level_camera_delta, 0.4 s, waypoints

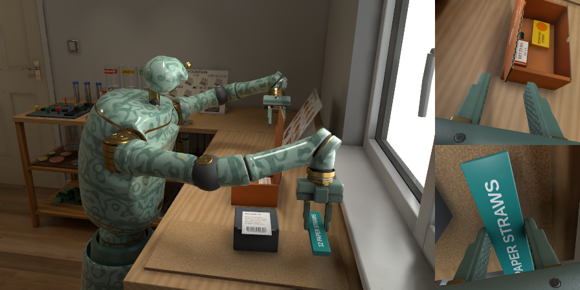R 260 509 852, -1 99 -12, 99 0 -14, 39. L 241 406 1465, -8 68 -73, -100 -1 10, 40. Base. Camera 610, 0 32 95, 100 -1 0

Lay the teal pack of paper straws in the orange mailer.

R396469618499497499498 L500500500 B500500500
